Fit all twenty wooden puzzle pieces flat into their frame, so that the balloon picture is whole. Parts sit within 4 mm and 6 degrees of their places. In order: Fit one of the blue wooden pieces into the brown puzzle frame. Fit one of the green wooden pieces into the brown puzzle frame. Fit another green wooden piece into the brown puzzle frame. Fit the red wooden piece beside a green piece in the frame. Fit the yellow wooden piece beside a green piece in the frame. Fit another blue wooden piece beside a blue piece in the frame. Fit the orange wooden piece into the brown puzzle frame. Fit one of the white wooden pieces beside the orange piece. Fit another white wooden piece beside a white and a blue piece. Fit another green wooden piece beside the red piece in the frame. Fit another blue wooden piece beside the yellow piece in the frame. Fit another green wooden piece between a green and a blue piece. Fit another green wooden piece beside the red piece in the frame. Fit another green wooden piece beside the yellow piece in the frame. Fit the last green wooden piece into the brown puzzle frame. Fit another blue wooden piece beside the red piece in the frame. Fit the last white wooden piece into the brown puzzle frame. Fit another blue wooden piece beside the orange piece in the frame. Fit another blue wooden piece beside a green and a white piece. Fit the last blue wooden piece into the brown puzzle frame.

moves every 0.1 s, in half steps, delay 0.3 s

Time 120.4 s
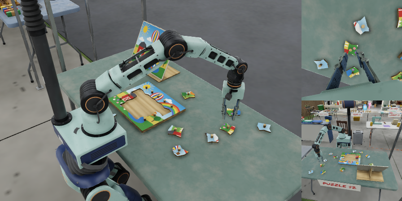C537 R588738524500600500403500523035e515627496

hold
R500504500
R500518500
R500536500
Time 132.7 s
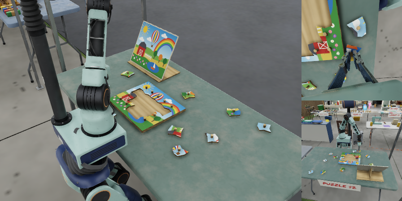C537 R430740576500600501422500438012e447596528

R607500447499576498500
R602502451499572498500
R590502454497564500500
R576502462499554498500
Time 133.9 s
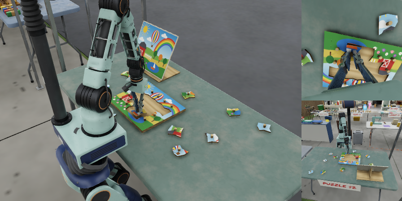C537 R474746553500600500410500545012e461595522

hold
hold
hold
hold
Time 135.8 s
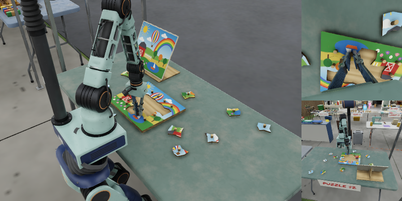C537 R474750552500600500410500545012e462597525

hold
hold
R500492500
R500478500
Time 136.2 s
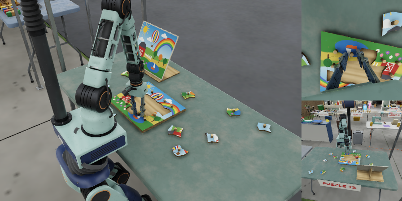C537 R474750552500600500410500545035e462597525

R510460500500494500500
R528446502500482497500
R559450505499470496500
R592468506498460494500
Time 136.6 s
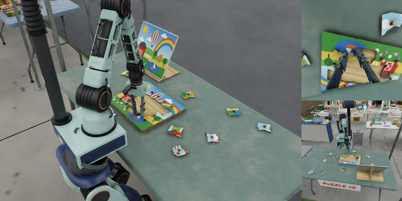C537 R474747552500600500410500544035e461594521

R615486508495452493500
R621496506494450492500
R622498507494450492500
R623500509494450492500
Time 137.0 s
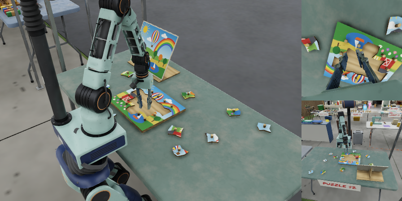C537 R489738553504600500402504521035e467593514

R623500509494452492500
R622500507494452492500
R622500507494450492500
R625500508493450493500
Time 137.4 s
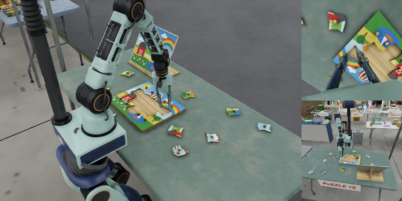C537 R516738554509600497402508482035e480599513

R625500508491450491500
R621500509491452491500
R623498509490450492500
R623498509490450492500
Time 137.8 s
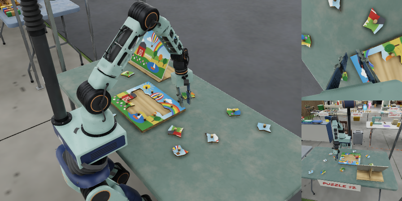C537 R542738556514599496416510447035e493607511

R621500509490452492500
R619500507488454494500
R609500507488456494500
R596500509491462494500
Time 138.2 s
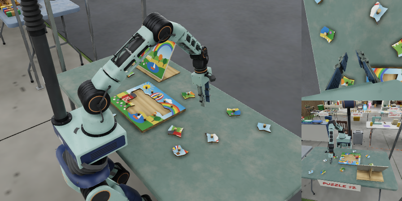C537 R569738557520598495441508419035e506620510

R575500506494470495500
R552500505495478496500
R529500504497488495500
R512500504
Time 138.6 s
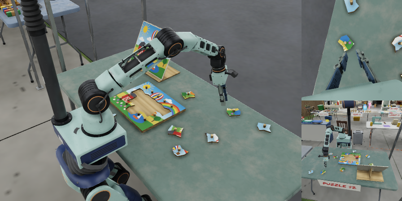C537 R592738558524597493469501405035e514635511

R502500503500498497500
R500500500
hold
hold
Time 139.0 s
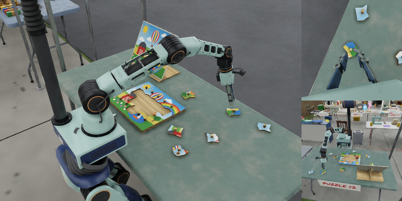C537 R597738558527596493476500403035e515638511

hold
R506516501
R512536499
R515554497
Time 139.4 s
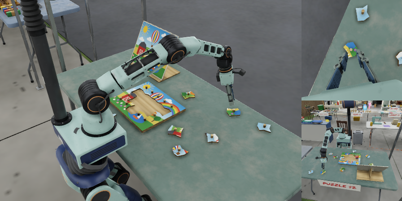C537 R597738558527596494477500403035e515638511

R515556497
R513548498
R509534499
R504518499
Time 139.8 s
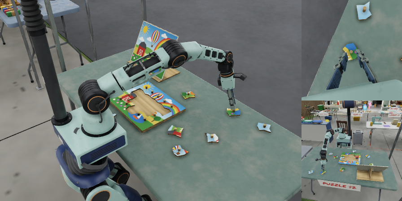C537 R600748558527596493477500403035e517646513

hold
hold
R500500500500500500466
hold
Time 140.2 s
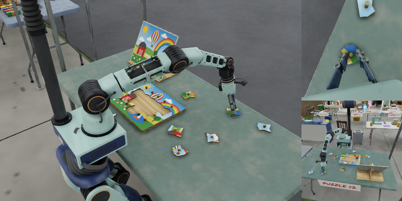C537 R602753558527596494477500403035e518651513

R500500500
hold
hold
hold
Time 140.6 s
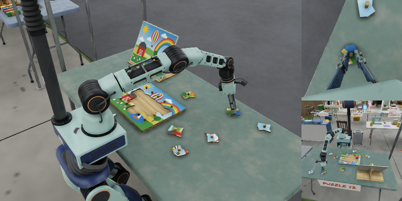C537 R602753558527596494477500403014e518651513

hold
hold
R500484500
R496466501500502500500
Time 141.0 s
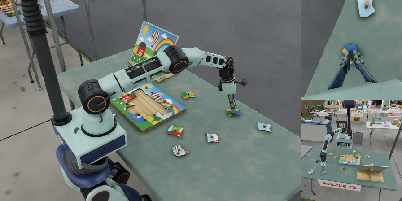C537 R602752557527596494477500403013e518651513

R478450500501508502500
R454444500501516502500
R422454503500520503500
R394470506501522504500
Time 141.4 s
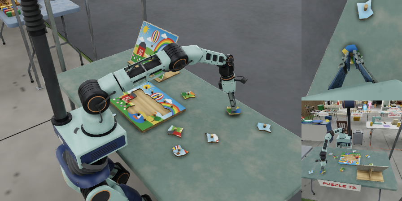C537 R600746558527596493474500403013e517645512

R383488506501524504500
R377496505501526504500
R377500505498526504500
R377502505498526504500
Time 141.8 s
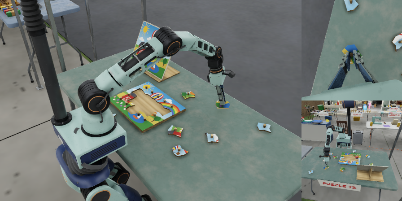C537 R579739559524597491459502409013e508626513

R374502508500526503500
R373502506500526503500
R374500505500526503500
R375500507500526503500
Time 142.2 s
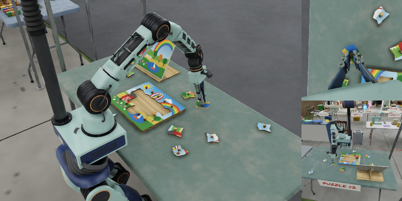C537 R553739560521597487442501419013e496614518

R375500506498526501500
R375502506497526502500
R375502506497524502500
R377500505498524501500
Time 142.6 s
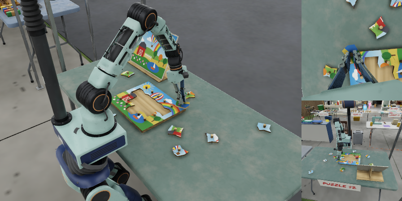C537 R526739562518597483427501431013e483606522

R374500505498526501500
R377500505498526501500
R380502506498526501500
R381500505498524501500
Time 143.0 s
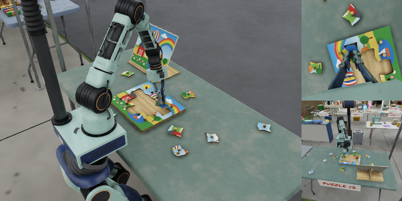C537 R498739563514597479416501446013e471602527

R396500504497520500500
R415502503497518500500
R441510502498514501500
R464516501498508501500
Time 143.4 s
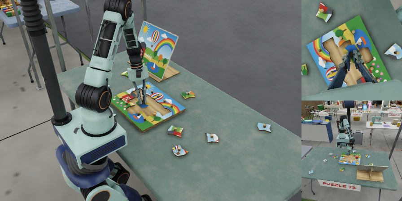C537 R474739565511596475407501462013e461600530

R483526500
R494534502501502502500
R501528502
R501516502
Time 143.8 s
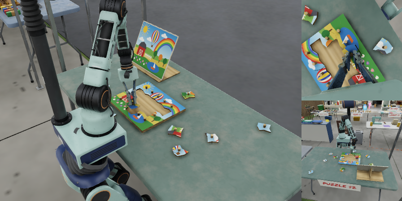C537 R464742565509596473405500469013e457603534

R500506500
hold
hold
hold
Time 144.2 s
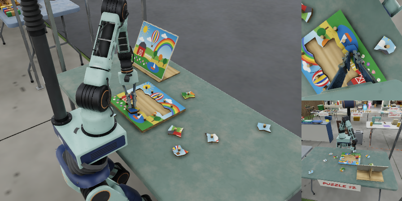C537 R464747565508596474405500469013e458605536

hold
R500502500
R500504500
R500506500
R500508500
R500508500
R497508500
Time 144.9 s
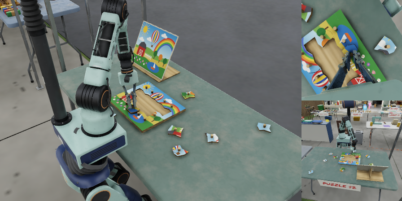C537 R464747565508596474405500469013e458605537

R497506500
R499506498
R500506500
hold
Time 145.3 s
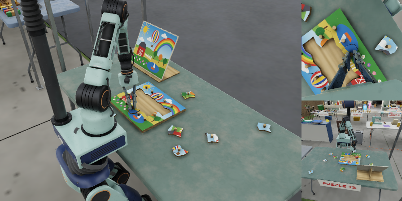C537 R464749565508596474405500469013e458606538

hold
hold
R500500500500500500522
hold
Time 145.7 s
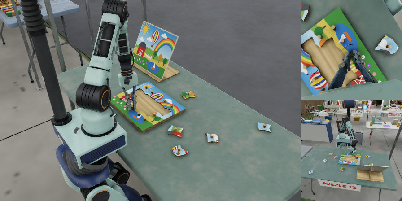C537 R464750565508596474405500469013e458607538

hold
hold
hold
hold
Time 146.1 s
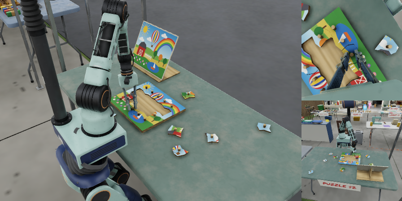C537 R464750565508596474405500469035e458607538

R500490500
R500476500
R509460491503500500500
R525446480504498502500
R551450462508496504500
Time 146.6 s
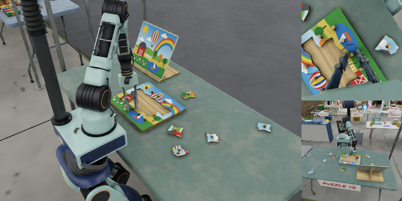C537 R464748565508596474405500469035e458605537

R576470445509494506500
R594488432509494506500
R601496427511494505500
R601500425512492504500
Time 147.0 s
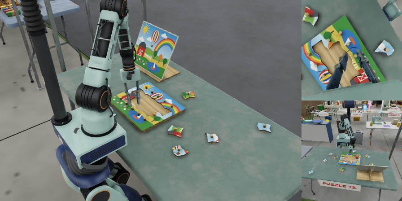C537 R472738559507598479406500467035e462596524

R601500425512492504500
R599500426511492505500
R599500429511494505500
R591500432511494505500
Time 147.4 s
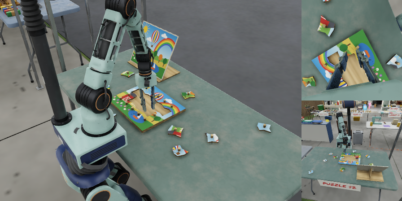C537 R493738543504599488408499462035e472592509

R580500440509494503500
R563500454507494500500
R544500469504496499500
R526500482
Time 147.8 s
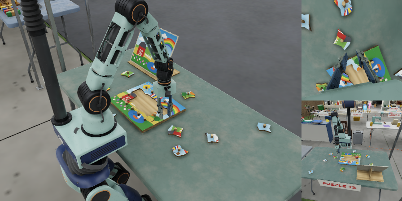C537 R513738527500600497409499458035e482593495

R511500492500500500500
hold
hold
hold
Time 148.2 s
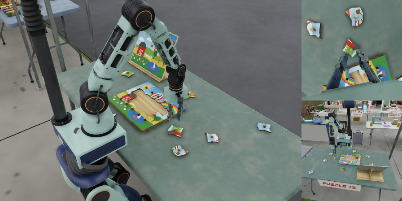C537 R521738521500600500411500455035e485594490

hold
R498518501
R498538501
R500552500
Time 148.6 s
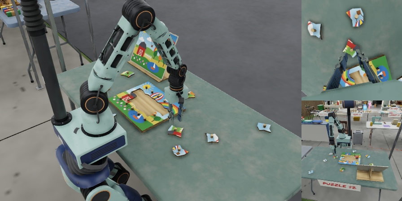C537 R521738521500600500410500455035e485594490

R500556500
R500550500
R500534500
R500518500
